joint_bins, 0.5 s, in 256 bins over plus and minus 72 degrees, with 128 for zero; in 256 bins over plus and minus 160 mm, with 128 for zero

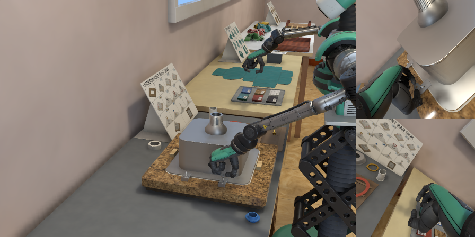R joints 76 104 -80 122 71 -48 33, 416 -430 983, 1 1 -100, 100 -10 0, 13, tips 17 27 107, 17 67 108, 6 43 74, -10 40 66, -21 39 59. L joints 66 102 -95 114 73 -21 10, 378 436 846, 0 0 -100, -98 19 0, 7, tips 17 -31 107, 18 -62 108, 7 -44 65, -10 -42 58, -21 -41 53. Torso joints 289. Base. Camera 144 1618 1513, 29 -89 -36, -95 -31 0

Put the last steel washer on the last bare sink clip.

128 128 128 128 128 128 128 36 128 128 128 128 128 128 128 128 128 128 128 128 128 128 128 127 126 127 128 123 129 133 0 128 128 128 128 128 128 128 128 128 128 128 128 128 128 128 128 128 128 128
